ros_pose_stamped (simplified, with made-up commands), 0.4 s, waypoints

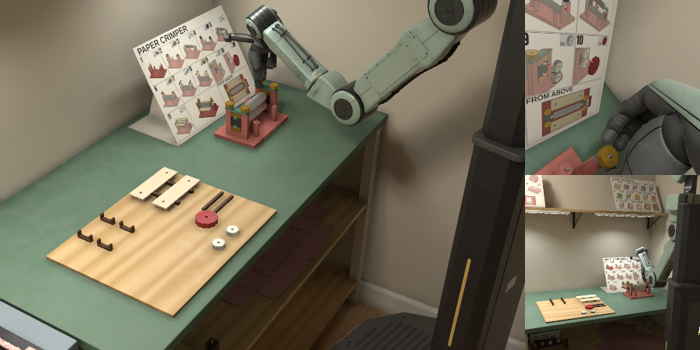R 727 -53 124, 0 0 -100, 60 -80 0, 31, tips 18 31 148, 31 81 150, 9 82 149, -13 50 75. Base. Camera -650 1393 1099, 57 -61 -55, -72 -69 3
pose: {position: {x: 0.7274, y: -0.0531, z: 0.1238}, orientation: {x: -0.948, y: -0.319, z: 0.001, w: 0.000}}
gripper: {position: 0.0314}
thumb: {thumb_x: 0.0180, thumb_y: 0.0308, thumb_z: 0.1480}
index: {index_x: 0.0306, index_y: 0.0808, index_z: 0.1495}
middle: {middle_x: 0.0092, middle_y: 0.0820, middle_z: 0.1494}
ring: {ring_x: -0.0133, ring_y: 0.0501, ring_z: 0.0754}
base: {forward: 0.0000, left: 0.0000, turn_left: 0.000}

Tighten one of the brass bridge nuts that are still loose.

pose: {position: {x: 0.7271, y: -0.0549, z: 0.1226}, orientation: {x: -0.830, y: -0.558, z: -0.001, w: 0.000}}
gripper: {position: 0.0292}
thumb: {thumb_x: 0.0193, thumb_y: 0.0320, thumb_z: 0.1488}
index: {index_x: 0.0306, index_y: 0.0798, index_z: 0.1495}
middle: {middle_x: 0.0088, middle_y: 0.0811, middle_z: 0.1496}
ring: {ring_x: -0.0134, ring_y: 0.0488, ring_z: 0.0790}
